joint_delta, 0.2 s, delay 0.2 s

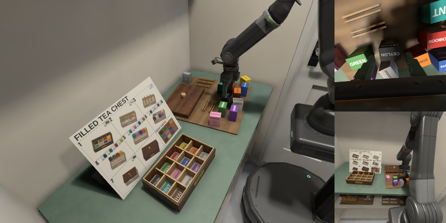R joints 1 37 101 0 42 10, 483 -75 104, 0 0 -100, -20 -98 0, 62. Torso joints 473. Base. Camera 348 755 667, 41 -65 -64, -89 -45 -11

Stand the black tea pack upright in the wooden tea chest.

R498528506500466502500 B500500500
